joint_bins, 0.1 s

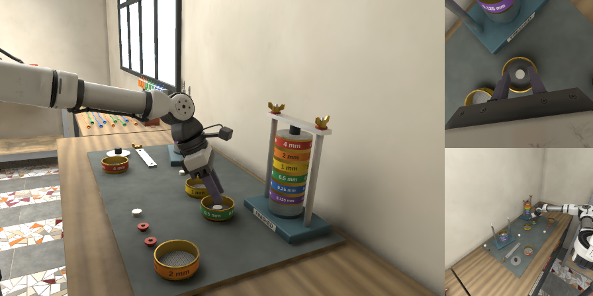R joints 68 98 -102 92 -101 57 -136, 843 -248 931, 44 -12 -89, -26 -97 0, 38. Torso joints 674. Base. Camera 698 -916 1264, 21 93 -30, 98 -20 5

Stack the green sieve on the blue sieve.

123 131 130 121 138 139 131 148 128 128 128 128
